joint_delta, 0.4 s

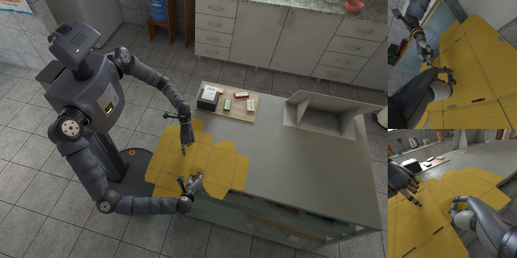R joints 42 33 -44 65 100 -71 -15, 539 -137 886, -52 49 -70, 75 65 -11, 0, tips 33 78 95, 30 111 121, 6 40 64, -10 38 59, -22 37 54. L joints 28 27 -43 109 47 -75 -29, 468 61 887, 15 10 -98, -26 96 6, 0, tips 33 -78 95, 29 -111 121, 6 -40 64, -10 -38 59, -22 -37 55. Torso joints 760. Base. Camera 678 -565 2002, -15 54 -83, 96 27 1

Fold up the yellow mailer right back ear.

R507505521475532465477500t500501500i499500500m500500500r500500500l500500500 L509490477481475476504500i502514504m500500500r500500500l500500500 T499 B500500500
